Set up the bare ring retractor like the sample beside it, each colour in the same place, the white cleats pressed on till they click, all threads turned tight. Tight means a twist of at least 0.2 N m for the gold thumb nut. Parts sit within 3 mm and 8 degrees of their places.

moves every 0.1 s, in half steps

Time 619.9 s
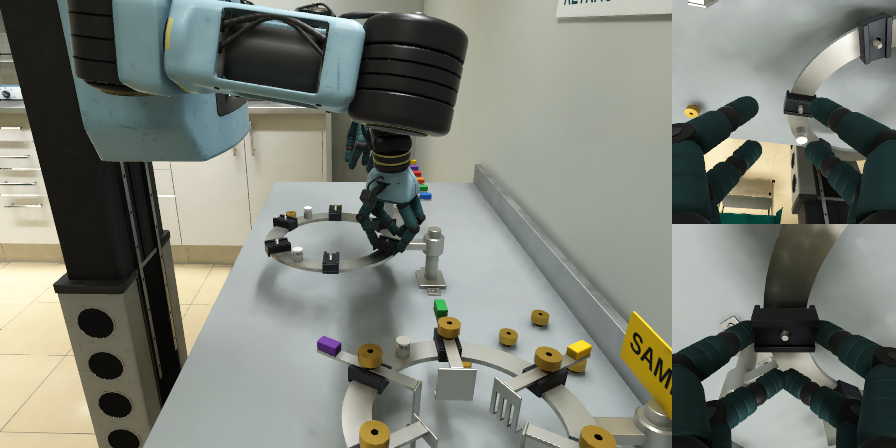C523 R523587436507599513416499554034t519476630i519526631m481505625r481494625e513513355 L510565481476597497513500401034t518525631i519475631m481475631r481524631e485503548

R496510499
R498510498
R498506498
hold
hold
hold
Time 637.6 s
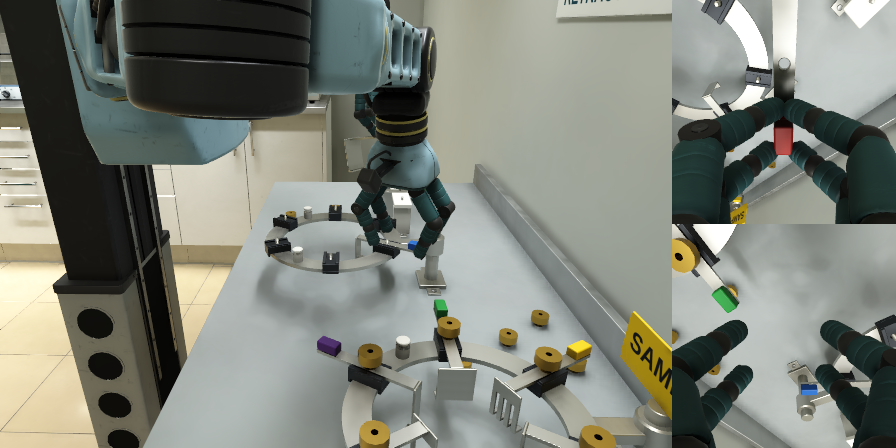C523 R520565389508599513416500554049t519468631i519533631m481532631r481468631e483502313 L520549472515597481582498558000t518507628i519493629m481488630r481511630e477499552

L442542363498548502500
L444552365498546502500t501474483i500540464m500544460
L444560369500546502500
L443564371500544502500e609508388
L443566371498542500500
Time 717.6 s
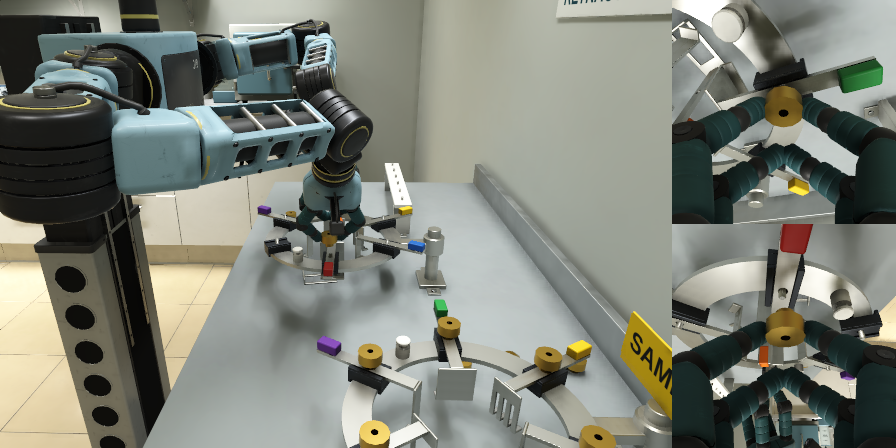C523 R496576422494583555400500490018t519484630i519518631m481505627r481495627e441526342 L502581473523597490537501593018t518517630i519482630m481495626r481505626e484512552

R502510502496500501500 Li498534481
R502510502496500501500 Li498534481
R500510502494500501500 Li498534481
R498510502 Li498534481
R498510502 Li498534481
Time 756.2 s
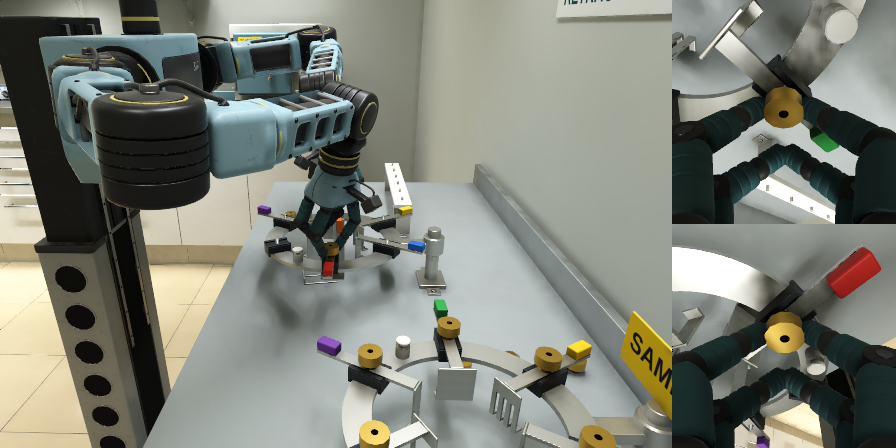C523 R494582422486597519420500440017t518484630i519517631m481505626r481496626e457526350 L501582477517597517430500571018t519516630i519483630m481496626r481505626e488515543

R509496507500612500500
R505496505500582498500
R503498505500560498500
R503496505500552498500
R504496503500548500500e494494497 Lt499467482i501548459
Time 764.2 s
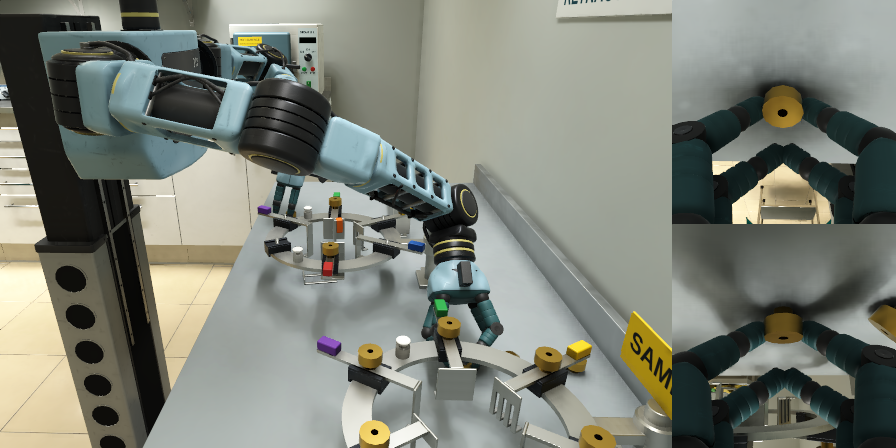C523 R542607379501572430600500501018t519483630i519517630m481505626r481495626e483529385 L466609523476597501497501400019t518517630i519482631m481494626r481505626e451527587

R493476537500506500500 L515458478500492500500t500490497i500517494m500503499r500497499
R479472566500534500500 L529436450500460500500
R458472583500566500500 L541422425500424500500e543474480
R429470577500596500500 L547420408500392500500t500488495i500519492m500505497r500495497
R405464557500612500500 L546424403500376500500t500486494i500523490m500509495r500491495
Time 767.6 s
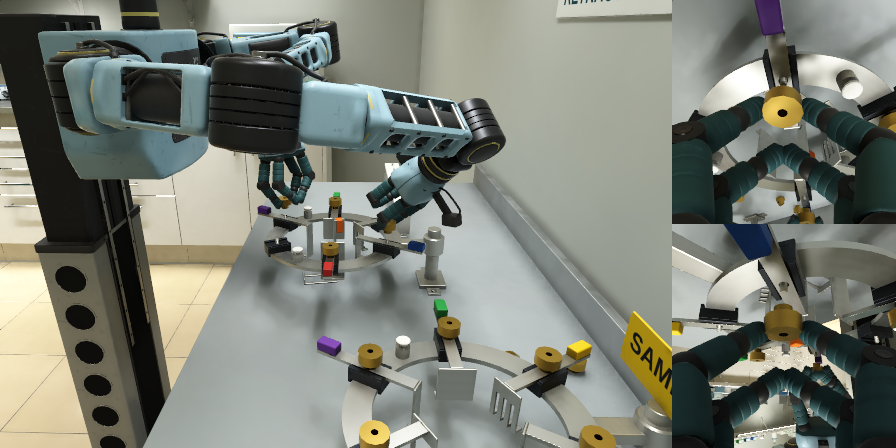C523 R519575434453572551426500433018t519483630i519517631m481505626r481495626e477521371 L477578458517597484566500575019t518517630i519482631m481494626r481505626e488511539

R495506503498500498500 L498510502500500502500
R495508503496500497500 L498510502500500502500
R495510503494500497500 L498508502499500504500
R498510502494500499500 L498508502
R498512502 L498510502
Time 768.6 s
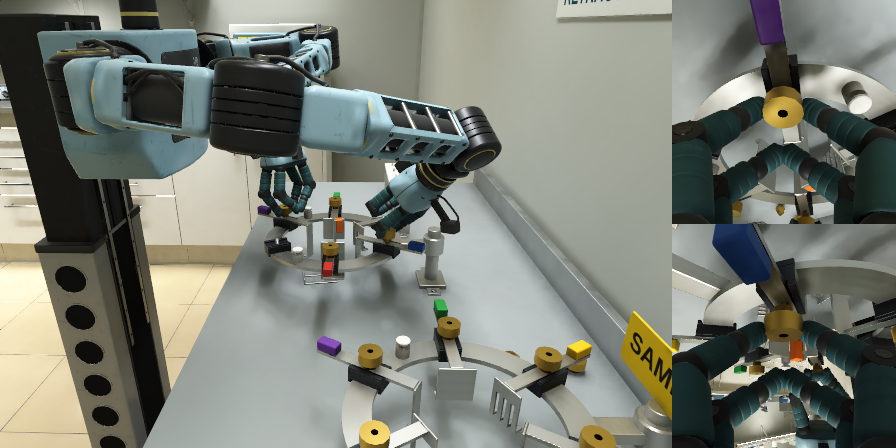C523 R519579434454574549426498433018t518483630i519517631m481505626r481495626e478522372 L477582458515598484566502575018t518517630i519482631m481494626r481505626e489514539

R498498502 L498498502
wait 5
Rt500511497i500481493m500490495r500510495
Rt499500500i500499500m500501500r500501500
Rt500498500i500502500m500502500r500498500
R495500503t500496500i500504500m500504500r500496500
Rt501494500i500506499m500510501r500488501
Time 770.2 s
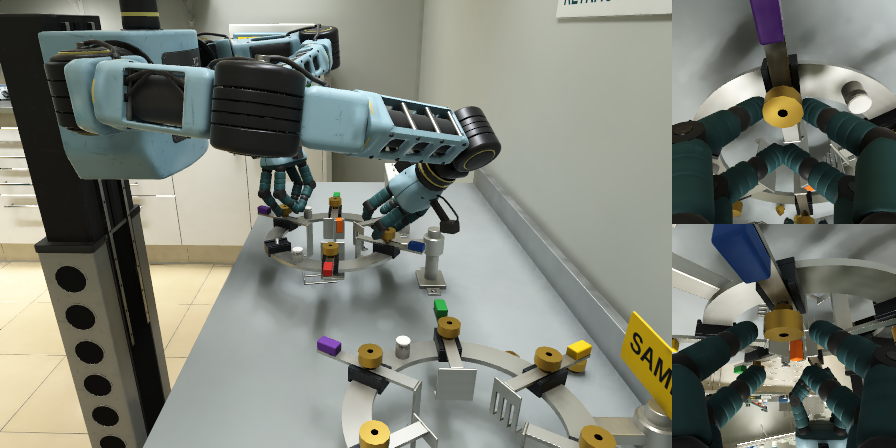C523 R518579434454574549426498433034t519475631i519525631m481523630r481477631e477522372 L477582458515598484566502575019t518517630i519482631m481494626r481505626e489514539

R495500503489500488500
R493504507472500470500
R489504507465474459500m500501500r500499500
R488500502475430464500
R488498498485390474500 L498500502
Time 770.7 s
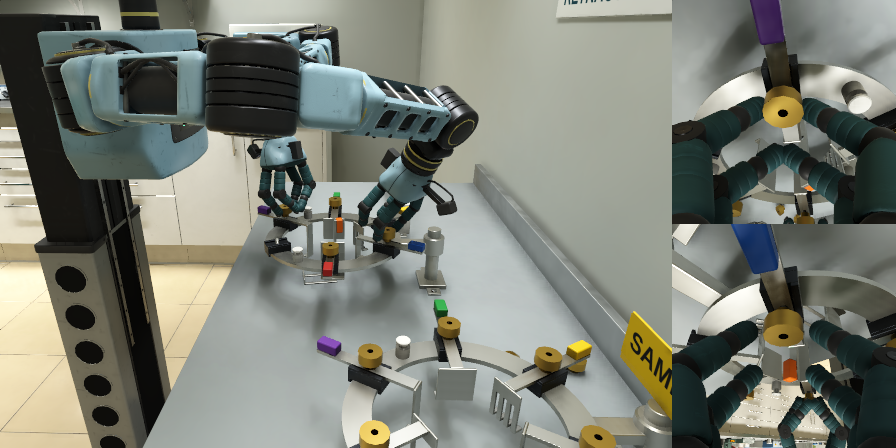C523 R517580434464588530437501422034t519475631i519525631m481525631r481475631e477516372 L477582458515598484566502575019t518517630i519482631m481494626r481505626e489514539

R491498493492370483500
R491498491496364483500e526484558
R494498487498362484500
R498500486500362484500
R502500486504362484500 Lt501479491i499535480
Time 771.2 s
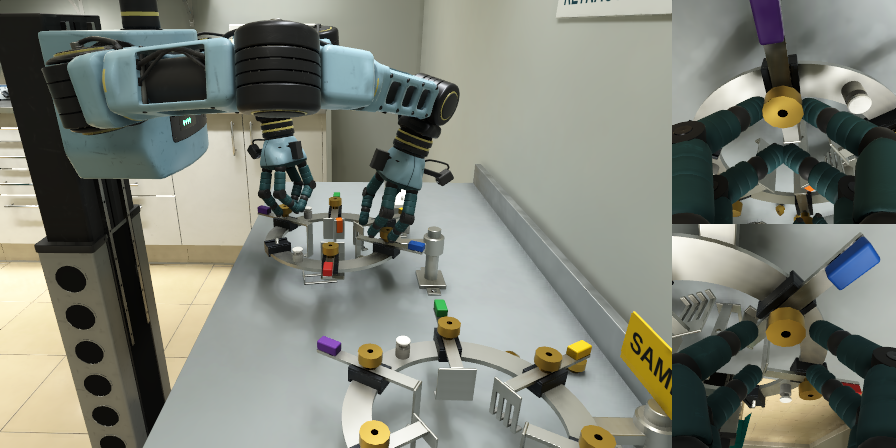C523 R517580431468594489533501406034t519475631i519525631m481525631r481475631e482513382 L477582458515598484566502575019t518517630i519482631m481494626r481505626e489514539

R504500488508362487500
R508500489512362489500
R511500491511362493500t500506500i500490500m500490500r500505500e489488478
R513504494506362497500e489486480
R510504497502386498500t500506500i500495500m500495500r500505500e492494485
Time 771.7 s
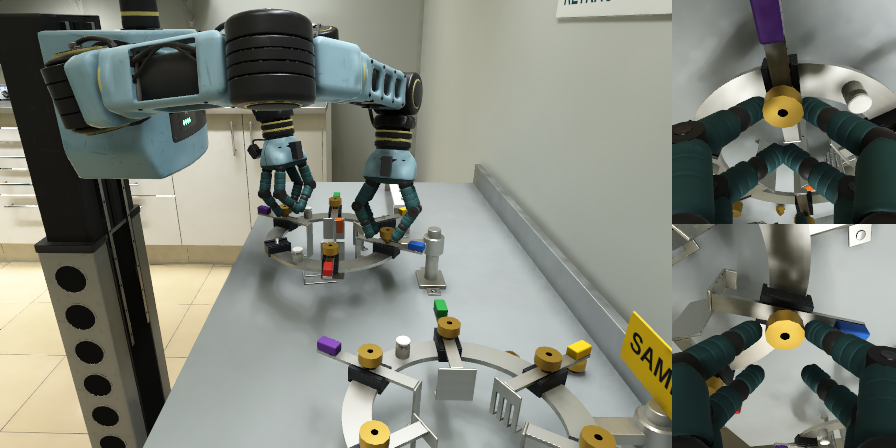C523 R520581428496597476598500482025t519479631i519520631m481519631r481478631e480510379 L477582458515598484566502575019t519517630i519482631m481494626r481505626e489514539

R504502501500432500500t500506500i500501500m500496500r500505500e495498491
Rr500505500
Rt500506497i500489496m500491497r500509497
Rt500519491i500467484m500473485r500527486
R500500502500500500500t500529483i500454470m500461472r500539473
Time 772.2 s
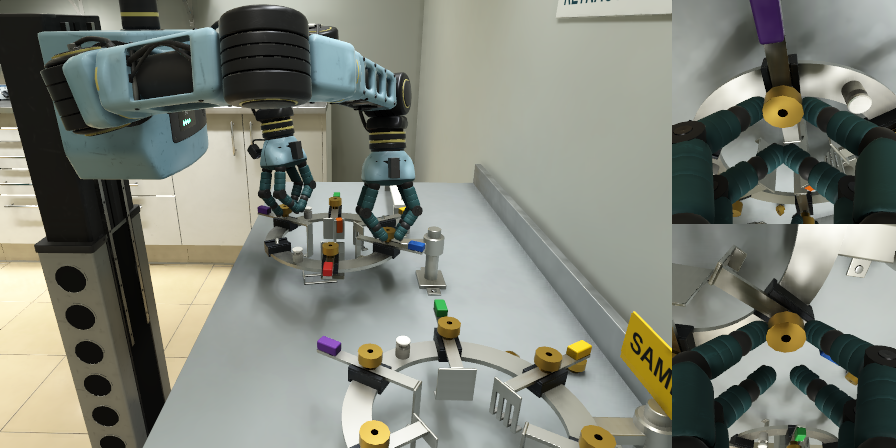C523 R521581428503597476599500512020t519483631i519519631m481508628r481490628e480510378 L477582458515598484566502575019t519517630i519482631m481494626r481505626e489514539

Rm500468476r500532477
R498498502i500457472m500473481r500527481
R496498501500522500500t500527486i500459474m500474482r500526482 L494500499500526500500t500470483i499545466m500530476r500470476
R490498503500562500500t500526486m500475482 L491500495500574500500t500468481i499548462m500533472r500467472
R485498504500598500500i500459475r500525483 L485500494500616500500t500467480i499548460m500534471r500467471
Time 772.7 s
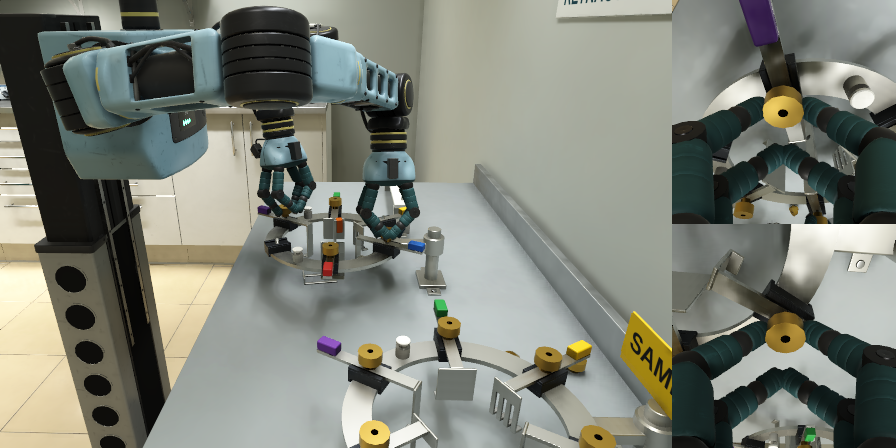C523 R520581428500597476600500498018t519484630i519518631m481504626r481494626e480510378 L477582458512598482577502564018t519516630i519482631m481495626r481504626e488515540

R483498506500618500500t500525487i500460475m500476483 L481500493500638500500
R483498508500622500500 L478500497500644500500
R484498510500624500500i500461476m500477484r500524484e502504502 L478500501500646500500r500467471
R486498512500624500500 L479500505500646500500
R488498514500624500500 L481500509500646500500
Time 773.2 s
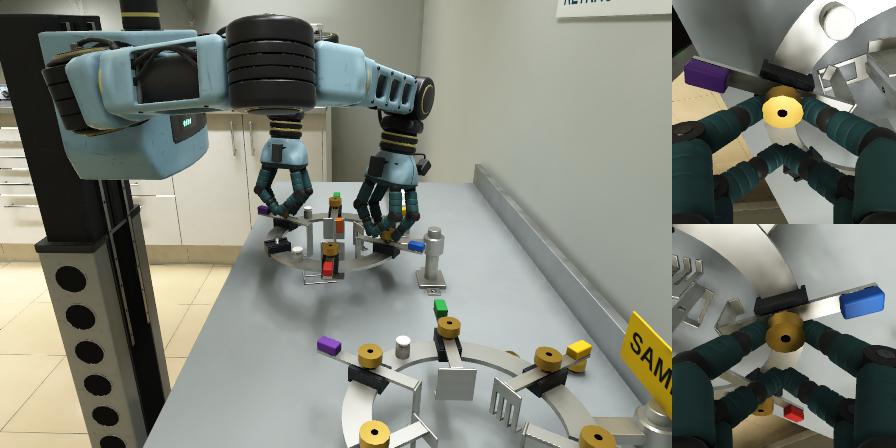C523 R517581430481597486560500420018t519484630i519519631m481504626r481494626e480512379 L472582457490598481593502464018t519516630i519482631m481495626r481504626e488518542

R490498515500624500500 L482500514498646500500
R494498517502624500500 L485500518498646500500e506506475
R496498518502624500500 L489500519500648500500
R498498516502624500500t500524488i500461477r500523485 L493500521500648500500
R500498516500624500500 L499500522500648500500
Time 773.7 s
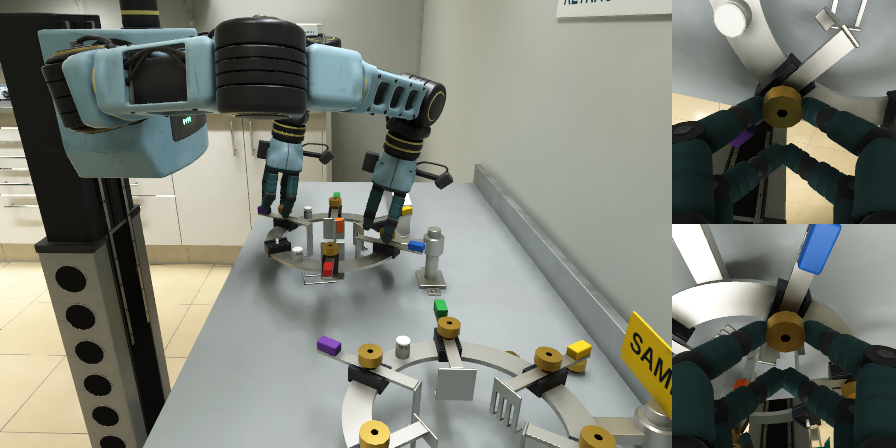C523 R517581433477597507470500405018t519484630i519518631m481504626r481494626e478513374 L469582460478598500510502401018t519516630i519482631m481495626r481504626e490519536

R502498514500624500500 L503500521500646500500
R504498513500624500500m500477485e480486473 L507500519500646500500
R507498511502624500500 L510500518500646500500
R509498509502624500500 L514500514500646500500
R509498507502624500500t499526487i500461476m500477483r500524484 L517500510500646500500
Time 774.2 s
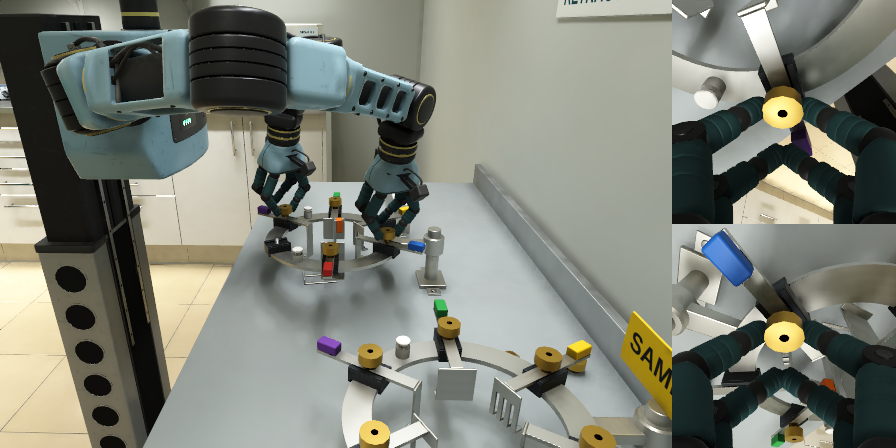C523 R519581436492597522405500468018t519483630i519518631m481504626r481494627e474510368 L471582465490598519416502446018t519516630i519482631m481495626r481504626e490519529

R509498505502624500500 L517500506500648498500e500482486
R510498503500624500500 L518500502500648498500e499480492
R510498499500624500500 L519500497500648500500e498480498
R508498497500622498500 L517500492500646500500
R507498495500622498500e502466516 L514500490500646500500
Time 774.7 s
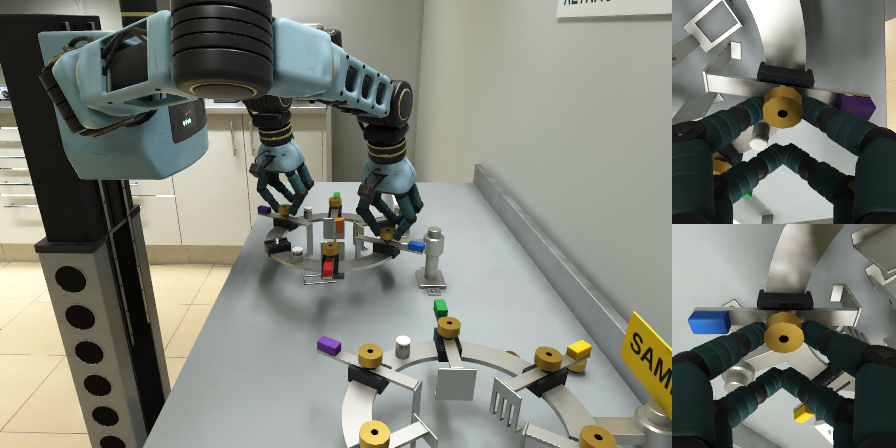C523 R523581435513597519418500557018t518483630i519517631m481503626r481494627e471505366 L476582465513598518414502551018t519516630i519482631m481495626r481504626e490515527

R507498493500624498500 L512500486500646500500
R505498493500624500500t500514495i500479491m500488493r500513493 L508500483500646500500t500482493i500530485m500519488r500481488
R501498490500624498500t501500500i500501500m500501500r500501500e515472538 L504500482500646500500t500501500i500501500m500499500r500499500
R501498492500602498500t500498500i500502500m500502500r500498500e513478534 L500500484500620498500t500502500i500498500m500498500r500502500
R499498496500562498500t500497500i500504500m500504500r500496500 L499500492498574498500t500504500i500496500m500496500r500504500
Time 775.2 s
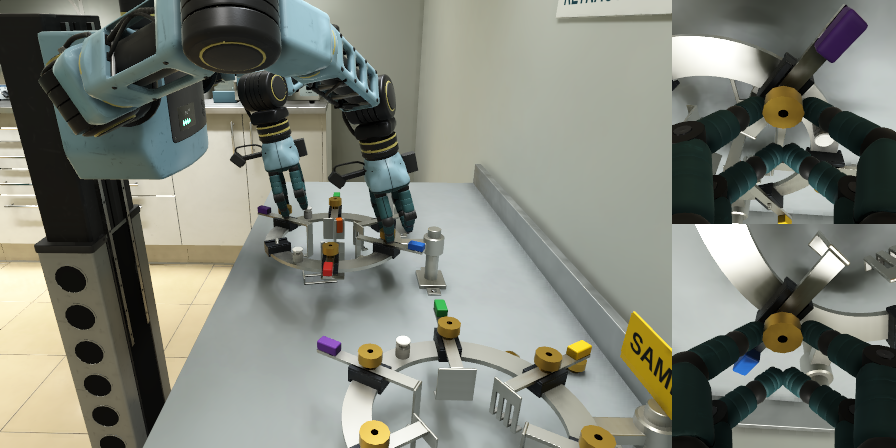C523 R524581432524597501494500600022t518480631i519519631m481506627r481492627e473498372 L478582461521598498502502600022t519519630i519481631m481492627r481506627e489513533

Rt500494500i500507500m500512502r500490502 Lt500506500i500494500m500490502r500512502
Rt500494500i500506500m500515503r500488503 L498500500500510500500t500508501i500493500m500487503r500514503
Rt501495500i500504500m500514503r500488503 Lt500504501i500496500m500487503r500514503
Rt501499500m500510502r500491502 Li500499500m500491502
Rm500506502 Lt500499500m500494501r500506501
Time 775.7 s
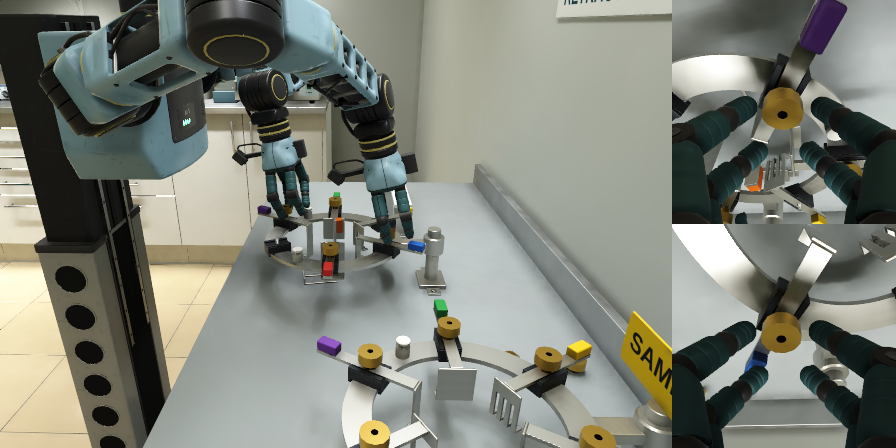C523 R524581432524597499506500600035t519473631i519525631m481521630r481479630e473498373 L478582461521598495517502599036t519526631i519474631m481479630r481521630e489513535

Rt500502500r500496501 Lm500496501
Rm500502501
L498498500r500502501
hold
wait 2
R497496506500460500500 L497494506502452500500
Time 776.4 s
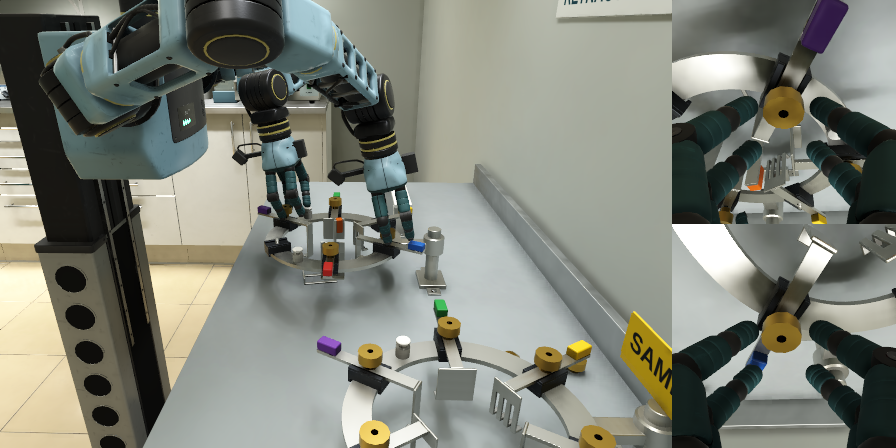C523 R524581432524597499505500600034t519475631i519525631m481525631r481475631e473498373 L478582461521598495515502599035t519525631i519474631m481475631r481525631e489513534

R496494512500418500500 L494490511504402499500
R496494514500388500500 L492490515504368499500
R492496511500378500500 L490494515502360498500
R490498513500376500500e493526477 L488498514500358498500
R488498512500376498500e496524483 L486500514502356498500
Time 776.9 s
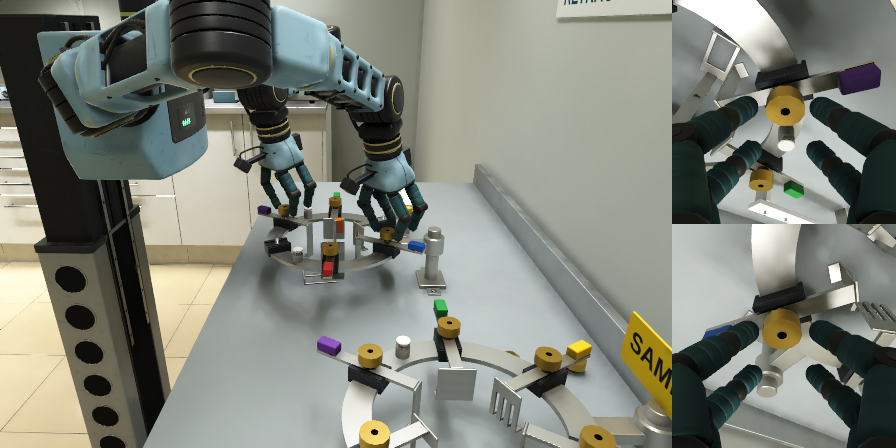C523 R523581435516597517429500570034t519475631i519525631m481525631r481475631e471503367 L477581464515597516427500568035t519525631i519474631m481475631r481525631e490514527

R486500510500378498500 L482500512502356498500
R485498508500378498500 L481498507502356498500
R483500506500376500500 L481498503502356498500
R481500503500376500500 L482498499502356500500e500510512
R482500499500376500500 L482500498500358500500e499504520
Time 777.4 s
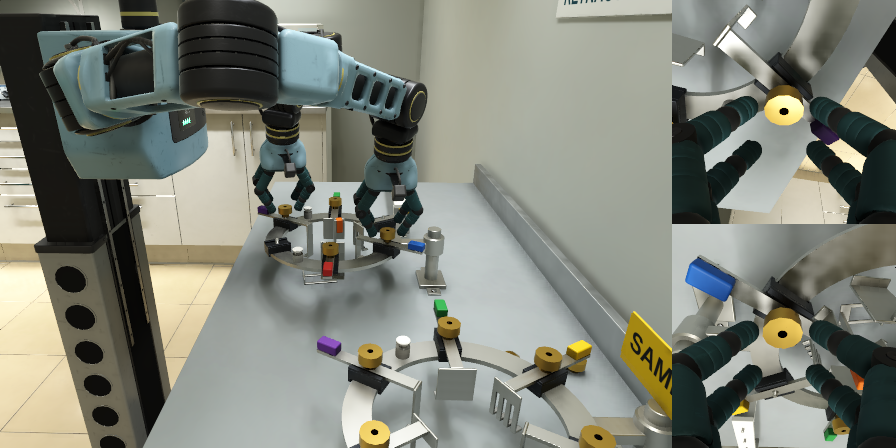C523 R520581436496597524401500485034t519475631i519525631m481525631r481475631e473509367 L472580465492597523406500466035t519525631i519474631m481475631r481525631e490517526

R484498498500376500500 L483500494500358500500e500508532
R484498496500376500500 L485500490500358500500e499510538
R487498494500376500500 L488500488500356500500e496506540
R487500490500376500500 L492500487500356500500
R489500488500376500500 L494498485500356500500
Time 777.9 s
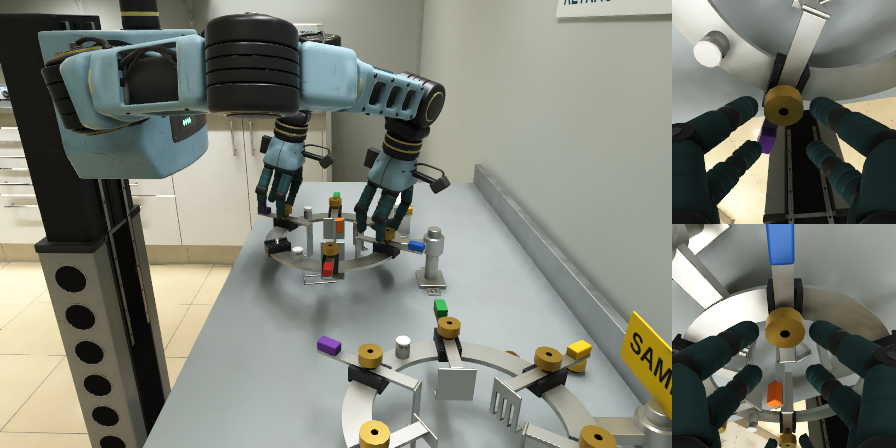C523 R517581434478597511454500411034t519475631i519525631m481525631r481475631e477512372 L470581462476597503486500401034t519525631i519474631m481475631r481525631e490518534

R492498487500378500500 L500498484500358500500
R496498485500378500500e516498530 L502498484500358500500
R498498486500378500500 L506500485498356500500
R502500486500376500500 L508498487498356500500
R504498488500376500500 L512498489498356500500
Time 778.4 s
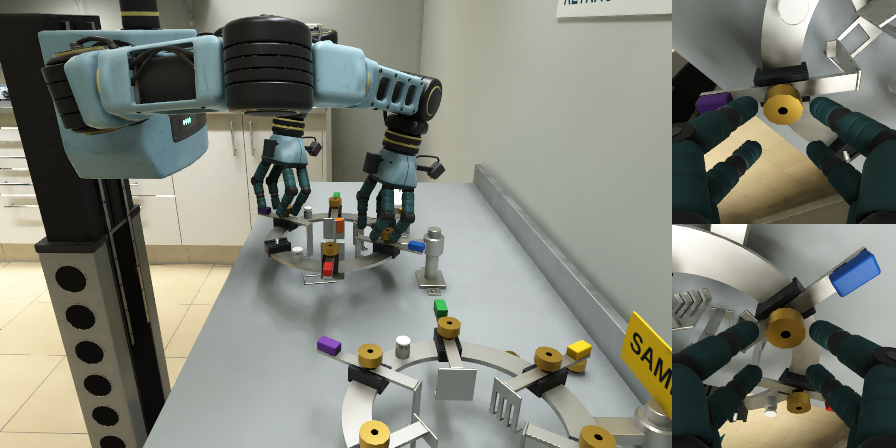C523 R517581430478597489544500410034t519475631i519525631m481525631r481475631e480512378 L471581458487597480581499442034t519525631i519474631m481475631r481525631e488515543

R508498489500376500500 L513498494500358502500
R510498489500378498500 L515498496500356502500e498474502
R511500491500378500500t500505500i500495500m500495500r500505500e499488504 L516500500500356502500t500494500i500506500m500505500r500495500
R511502493500378500500i500490500 L516502504500356500500t500490500i500510500m500510500
R511504495500384500500t500505500i500493500m500495500r500505500 L513504506498364500500t500495500i500505500m500504500r500495500
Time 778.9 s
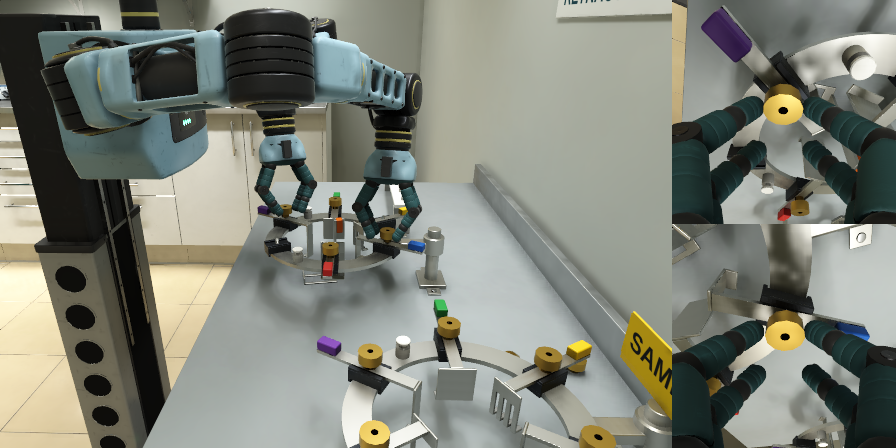C523 R520581428496597476598500482025t519479631i519520631m481521631r481479631e480511379 L476581457511597479590500544023t519519631i519479631m481481631r481522631e488510542

R508504499500418500500t500505500i500495500m500495500r500505500 L507504505498404500500t500495500i500505500m500505500r500494500
Rt500505500i500501500m500495500r500505500 Lt500500499i500500499m500503500r500495500
Rt500506498i500490497m500491497r500509497 L500502502500484500500t500493497i500510496m500509497r500491497
Rt500519491i500469485m500472486r500527486 Lt500479490i500530485m500528486r500473486
Rt500530482i500455469m500460471r500540471 Lt500467482i500544470m500540470r500459470
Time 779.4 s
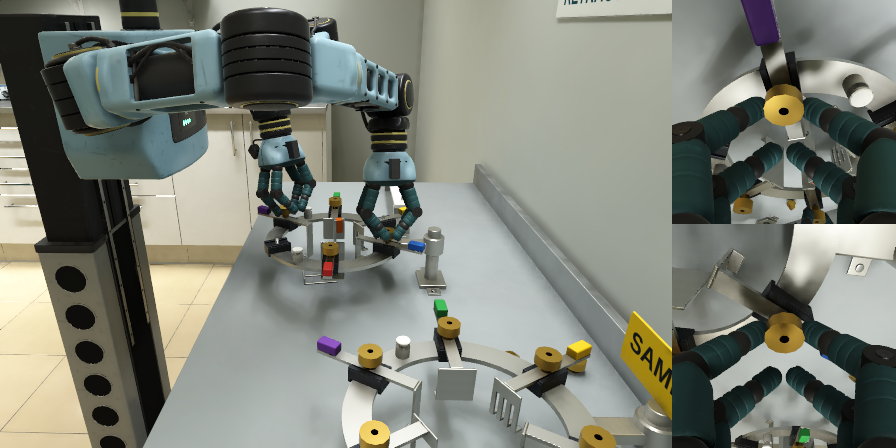C523 R521581428502597476600500508019t519483630i519518631m481505626r481494626e480511378 L477581458517597483571500570020t518518630i519482630m481495626r481506626e488510539

R498498500500506500500t500530482i500455468r500534474 L496500501500508500500t500465479i500547464m500537469r500462469
R492498501500542500500t500528484i500458470m500473479r500527480 L490498499500548500500i500547463m500532472r500467472
R488498502500582500500i500457470r500527480 L482498498502596500500m500532473
R483498506498612500500t500528484i500457469m500472479r500528479 L478498499502630500500e494506527
R483498508498622500500t500529483i500456468m500472478r500528478 L478498501500642500500
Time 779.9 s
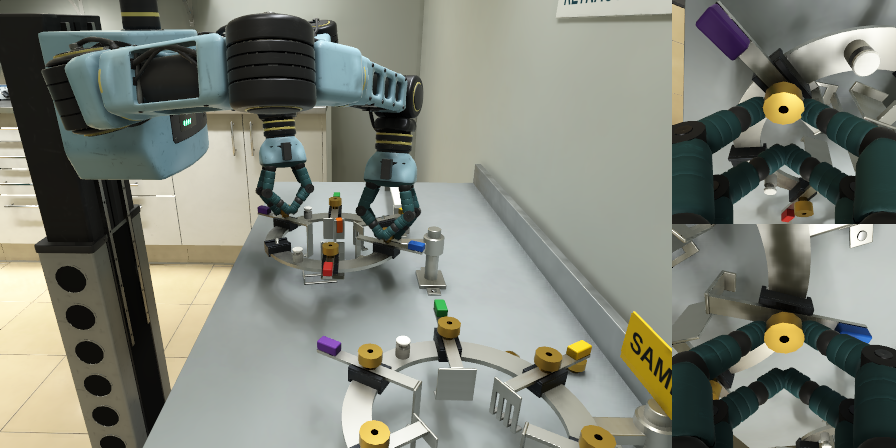C523 R519582428491597478592500462018t519484630i519517631m481504626r481495626e480512379 L475582456505597477598500522017t518516629i519483630m481496625r481505626e488511541

R484498510498626500500 L477498507500646500500
R486498512500626500500e499504496 L478498511500646500500
R488498514500626500500t499529483i500455466m500471476r500529477 L482498516500646500500
R490498517500626500500 L485498518500646500500
R492498517500626500500t499530482r500530476 L489498521500646500500
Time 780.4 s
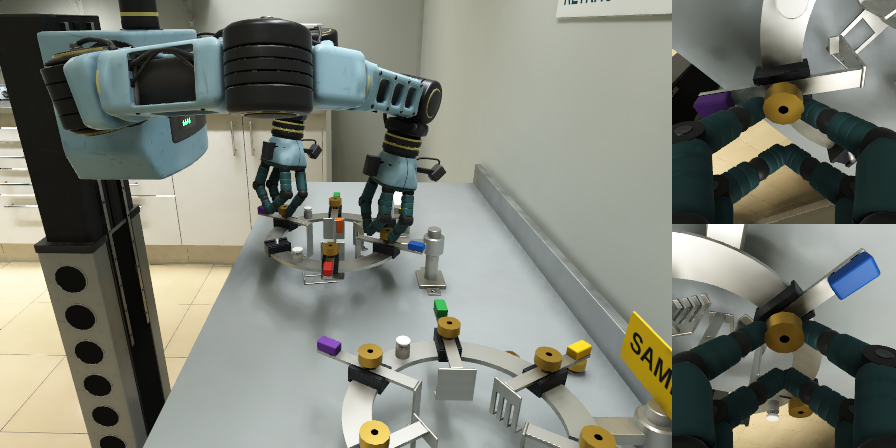C523 R516582431477597494524500403018t518484630i519518631m481504626r481495626e480513378 L470582458482597485565500424017t518516629i519483630m481496625r481505626e488515542

R496498518500626500500i500455465 L493498521500648500500
R498498518500626502500 L499498522498648500500
R499498518502626502500e484496471 L503498523498646500500
R502498516502626500500e480490469 L507498521498646500500
R504498515502624500500e478486469 L512498518500646498500
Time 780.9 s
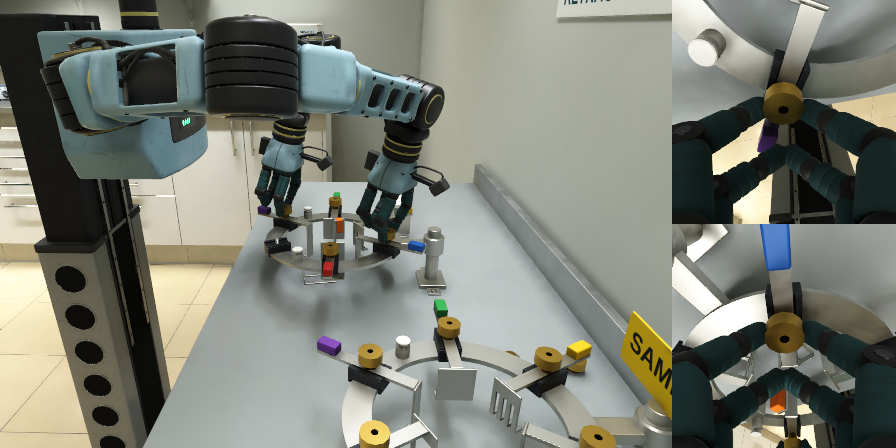C523 R517582435482597515435500424018t518484630i519517631m481504626r481495626e477512372 L469582463477597509462500408017t518516629i519483630m481496625r481505626e490518534

R508498513502624500500 L514498514500646498500
R509498511502626500500i500454465m500470475 L519498511500646500500
R511498510502626500500t500531482i500454464m500469474r500531475 L519498507500646500500e500486468
R511498506502626500500 L520498501498648500500e499482476
R512498504502626500500 L521498497498648500500
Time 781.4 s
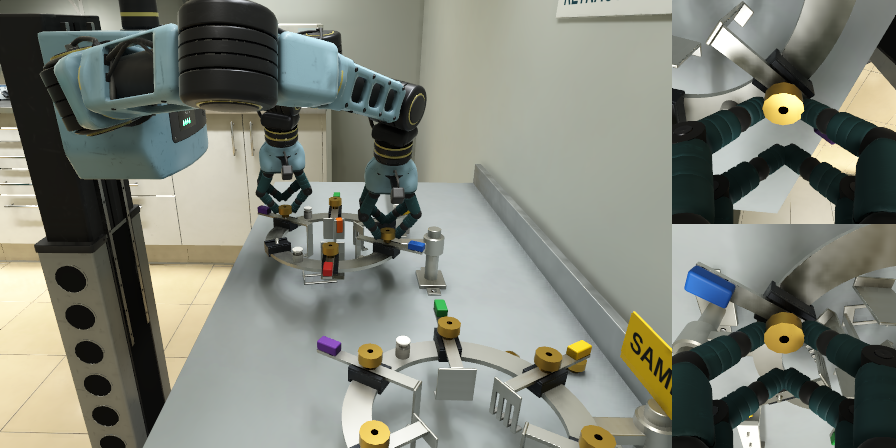C523 R521582436502597523400500507018t518483630i519517631m481504626r481495626e473509366 L473582466498597524400500492017t517516629i519483630m481496625r481505626e490516526

R512498502502626500500 L519498493500648500500
R510498497502626498500 L516498488500646500500
R511498495502626498500e502466516 L512498484500646500500
R507498493502626498500 L509498481500646500500
R505498491500626498500t500525487i500462476m500475482r500525482 L505498478500648500500t501474487i499539475m500526481r500474481
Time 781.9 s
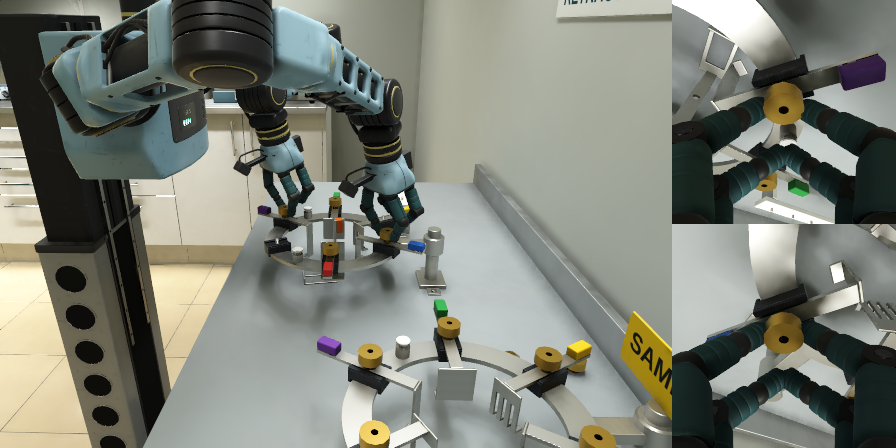C523 R524582434520597513447500585018t518483630i519517630m481504626r481495626e471503367 L478582464521597513447500585017t518516629i519483630m481496625r481505626e490513527

R503498490500624498500t500509497i500486494m500491495r500509495 L499498478500648502500t500491497i499515494m500510495r500490495
R501498490500618500500t500499500i500501500m500501500r500499500 L495498479500640502500t500501500i500499500m500499500r500501500
R501498492500584498500t500497500i500503500m500503500r500497500 L494500487500598500500t500503500i500497500m500497500r500503500
R501498496500544498500t500496500i500505500m500504500r500496500 L495500495500552500500t500504500i500495500m500496500r500504500
R498498500t500494500i500507500m500512502r500488502 Lt501506500i500494500m500487502r500511502
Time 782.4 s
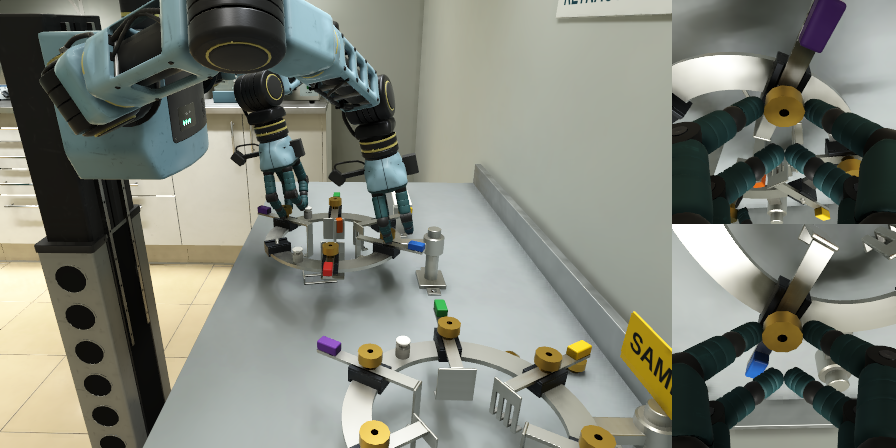C523 R525582432524597498508500600026t518478630i519521631m481508626r481491626e474499373 L478582460524597495520500598027t517521630i519478631m481492626r481509627e489512533

R498498502500504500500t500493501m500514504r500486504 Lt501507501i500494500m500486504r500513504
Rt500498501i500503500m500513504r500487504 L498498500t501503501i500497501m500487504r500512504
R498498502500494500500m500509503 L498498502500492500500m500491503r500509503
R497496506500458500500r500495501e493500489 L497496508500450500500i500501500
R497494510500418500500m500503501r500497501 L496494512500402500500i500501500
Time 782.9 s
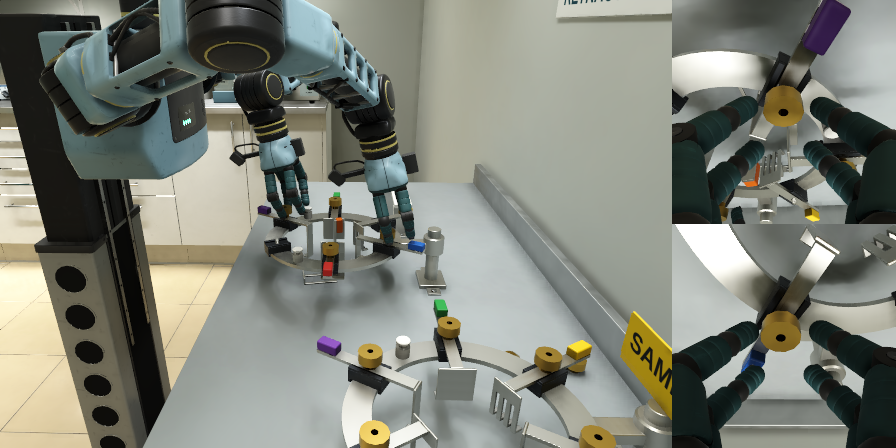C523 R525581433524597501496500600034t518475631i519525631m481523631r481477630e473499373 L478581461524597499505500600035t518525631i519475631m481477631r481523631e489512532

R494494513500390500500m500502500 L494494515500370500500m500498500r500502500
R492496513500380500500 L492496515500358500500
R490498513500376500500 L490498515500354500500m500499500
R488498512500376500500 L486500514500352498500
R486498512500376500500 L484500512500352498500
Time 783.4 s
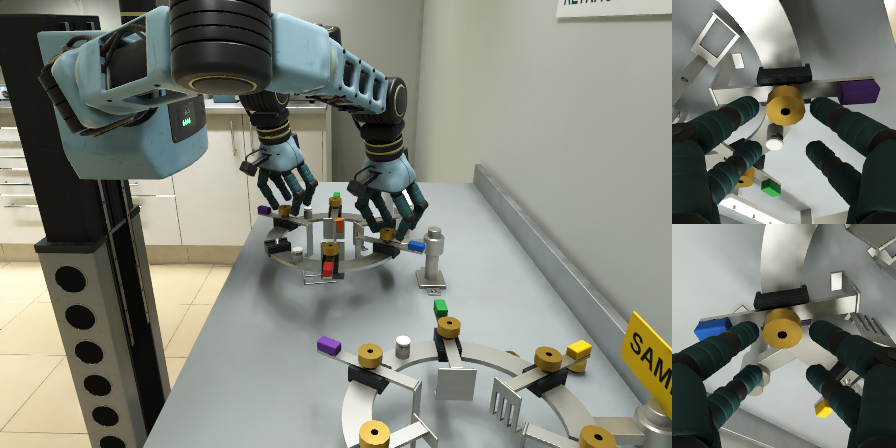C523 R523581435514597519419500558033t518475631i519525631m481525631r481475631e471504367 L476581464512597521414500551034t518525631i519475631m481475631r481525631e490514526

R484498510500376500500e506526497 L481500509500354500500e498510498
R483500506500376500500e511526506 L479500505500354500500
R481500503502376500500e513522510 L480500501500354500500
R482498499502376500500 L482498496500354500500
R482498498500374500500 L485498492500354500500
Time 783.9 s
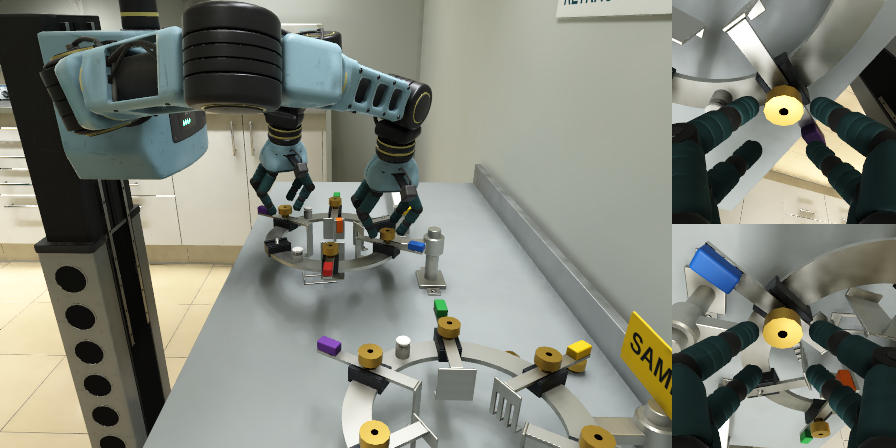C523 R519581436492597523405500469033t518475631i519525631m481525631r481475631e473510367 L472581464487597520416500446034t518525631i519475631m481475631r481525631e490517527

R484498496500374498500 L485498490500354500500
R485498494500376500500 L488500488500352500500
R487500490500376500500 L492500487500352500500
R489500488500376500500e521504535 L494500483500352500500
R494500487500376500500 L498500484500354500500
